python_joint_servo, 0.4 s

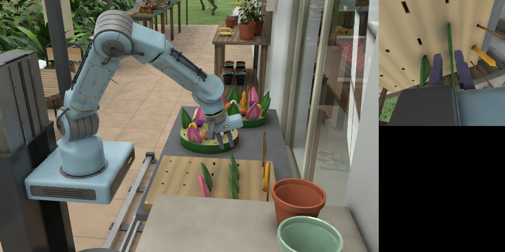R joints 44 37 59 117 -68 44 -56, 548 -5 108, 28 3 -96, 96 6 28, 20. Torso joints 484. Base. Camera 576 -1049 629, -12 91 -40, 99 13 -1
arm.servo_j([0.771, 0.645, 1.028, 2.041, -1.184, 0.760, -0.974])
arm.gripper.move(0.020)
torso.move(0.484)
base.move(0.000, 0.000, 0.000)

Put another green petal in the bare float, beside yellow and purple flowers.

arm.servo_j([0.739, 0.658, 0.970, 2.019, -1.211, 0.757, -0.906])
